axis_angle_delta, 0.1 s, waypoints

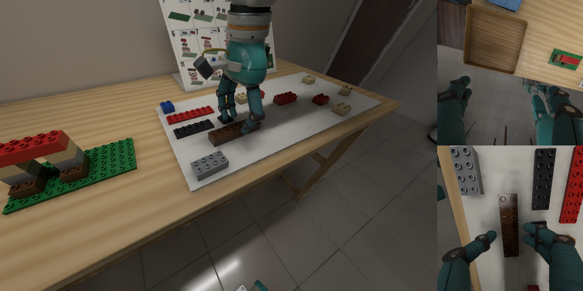R 349 -248 808, 1 -1 -100, 99 -17 1, 44, tips 0 -31 145, 12 30 147, -12 30 147. L 441 400 1124, 0 0 -100, 0 -100 0, 126, tips 0 75 145, 12 -74 147, -12 -74 147. Base. Head -39 46. Camera 169 -51 998, 54 -44 -72, -63 -78 0

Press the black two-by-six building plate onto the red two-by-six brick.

right position: 0.0 0.0 2.2; rotation: 0.01 1.00 0.02 0.1; gripper: 4.5; thumb: 0.0 0.0 0.0; index: 0.0 0.0 0.0; middle: 0.0 0.0 0.0
left position: 0.0 0.0 0.1; rotation: -0.06 -1.00 -0.06 0.8
base: 0.0 0.0 0.0
head: 0.1 0.0
